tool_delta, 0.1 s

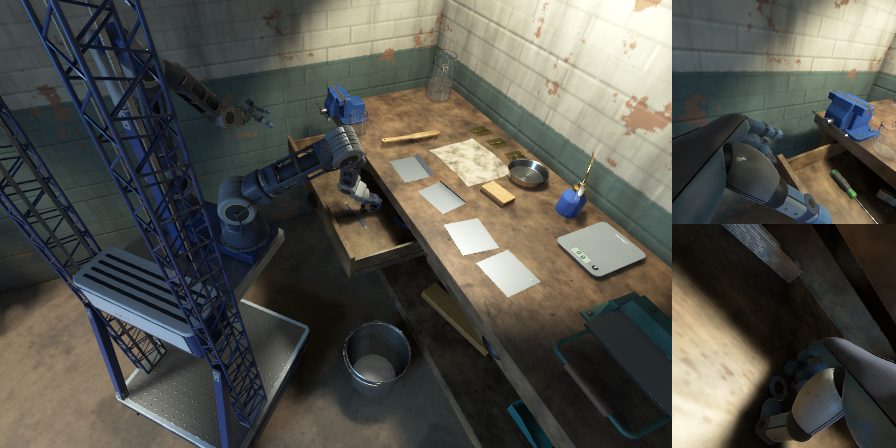R 151 1124 1162, 0 100 0, 95 0 31, 20, tips 13 16 90, 14 62 91, 5 37 63, -8 34 56. L -250 793 1326, 80 56 20, 24 1 -97, 61, tips 13 11 103, 13 -89 104, 5 -37 63, -8 -33 56. Camera 1822, 0 72 69, 100 -1 0

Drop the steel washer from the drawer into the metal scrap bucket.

R500498502501500500494t501505500i500496501m500500500r500501499 L500500500500500500499t500500500i500500500m500500500r500500500
